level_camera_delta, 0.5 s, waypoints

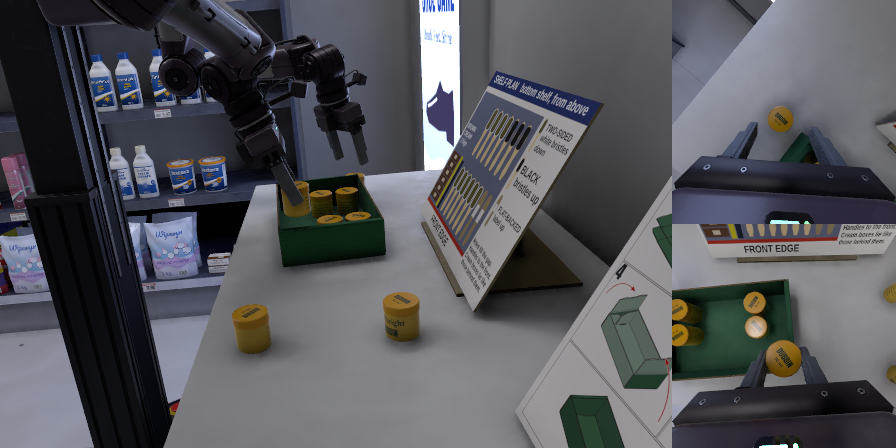R -91 266 894, 37 93 4, 11 0 -99, 44. L 7 293 1234, 19 97 14, 62 0 -78, 74. Base. Camera 389, -3 34 94, 100 8 0

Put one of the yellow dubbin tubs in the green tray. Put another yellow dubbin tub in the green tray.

R495558554500500500490 L504506512498485503500 B500500500
